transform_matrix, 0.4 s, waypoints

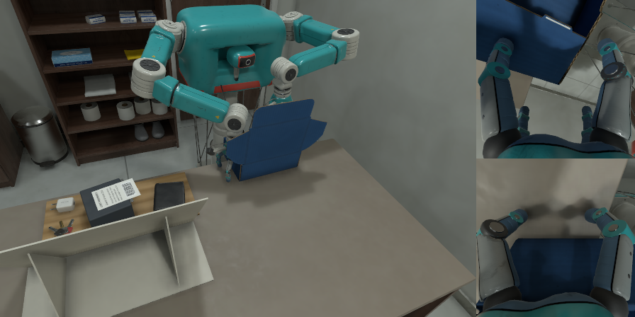R 504 -170 833, 0 3 -100, -71 70 3, 96, tips 0 -55 123, 56 0 123, 0 55 123, -59 0 123. L 415 44 926, -3 10 -99, -39 -92 -9, 126, tips 0 72 123, 73 0 123, 0 -73 123, -73 0 123. Base. Camera 1187 -490 1531, -68 33 -65, 39 92 6
right matrix: -0.704 -0.710 -0.004 0.504 -0.710 0.704 0.033 -0.170 -0.021 0.026 -0.999 0.833; gripper: 0.096; thumb: 0.000 -0.055 0.123; index: 0.056 0.000 0.123; middle: 0.000 0.055 0.123; ring: -0.059 0.000 0.123
left matrix: 0.920 -0.392 -0.025 0.415 -0.388 -0.916 0.104 0.044 -0.064 -0.086 -0.994 0.926; gripper: 0.126; thumb: 0.000 0.072 0.123; index: 0.073 0.000 0.123; middle: 0.000 -0.073 0.123; ring: -0.073 0.000 0.123
base: 0.000 0.000 0.000

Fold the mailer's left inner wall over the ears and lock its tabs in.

right matrix: -0.702 -0.712 -0.002 0.502 -0.712 0.702 0.004 -0.172 -0.002 0.004 -1.000 0.818; gripper: 0.066; thumb: 0.000 -0.042 0.123; index: 0.037 0.000 0.123; middle: 0.000 0.037 0.123; ring: -0.039 0.000 0.124
left matrix: 0.767 -0.642 -0.003 0.468 -0.640 -0.765 0.076 0.055 -0.051 -0.056 -0.997 0.909; thumb: 0.000 0.073 0.123; index: 0.075 0.000 0.122; ring: -0.072 0.000 0.123
